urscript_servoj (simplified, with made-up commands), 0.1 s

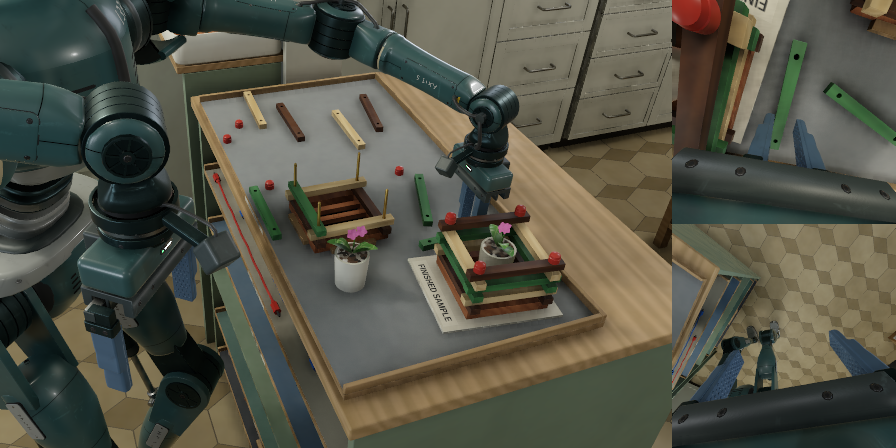R joints -14 129 20 117 -54 76 -145, 367 -311 290, 0 0 -100, 0 -100 0, 110. L joints 76 34 -84 54 -98 82 61, 594 303 52, -1 0 -100, -66 75 1, 26. Torso joints 435. Base. Camera 651 -709 781, -22 76 -61, 95 31 5
right: servoj([-0.2383, 2.2567, 0.3548, 2.0488, -0.9490, 1.3200, -2.5355])
right: rq_move(0)
left: servoj([1.3254, 0.5957, -1.4660, 0.9491, -1.7160, 1.4332, 1.0729])
left: rq_move(195)
set_torso([0.435])
set_base([0.000, 0.000, 0.0000])

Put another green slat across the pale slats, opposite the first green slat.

left: servoj([1.3179, 0.5996, -1.4671, 0.9574, -1.7223, 1.4188, 1.0810])
